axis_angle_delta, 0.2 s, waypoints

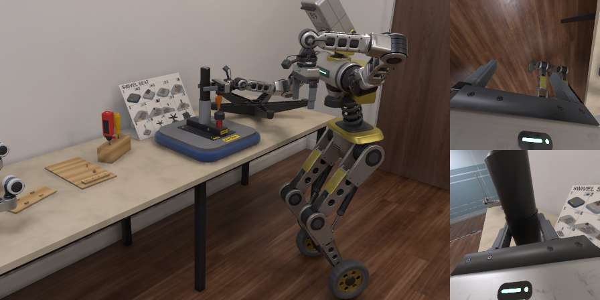R 546 -386 945, 98 17 1, 17 -98 1, 52. L 388 380 1087, 0 0 -100, 0 -100 0, 110. Base. Camera 1103 1780 1528, -28 -88 -38, -96 29 2

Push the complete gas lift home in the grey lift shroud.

right position: -0.4 2.2 -0.1; rotation: -0.70 -0.19 0.68 1.2; gripper: 4.2
left position: -0.1 0.3 -0.1; rotation: -0.98 -0.19 -0.01 0.2
base: 0.0 0.0 0.0
